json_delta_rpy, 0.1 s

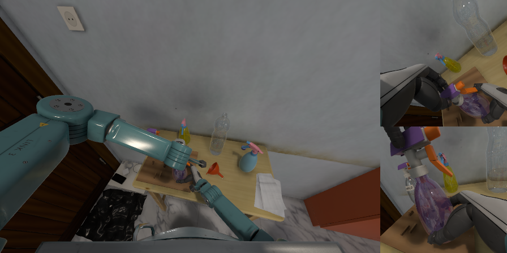R 403 52 59, 18 83 -53, 98 -21 0, 73, tips 15 4 126, 23 92 128, 6 90 125. L 410 53 231, 3 14 -99, -100 -5 -4, 17, tips 10 -27 124, 22 -58 125, 4 -60 126. Base. Head 0 46. Camera 103 -1 743, 70 0 -72, 0 -100 0

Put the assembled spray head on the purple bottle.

{"right": {"grip": 0.60}, "left": {"position": {"x": -0.8, "y": -0.4, "z": 0.0}, "rotation": {"roll": 0.3, "pitch": -0.1, "yaw": -9.3}, "grip": 0.02}}
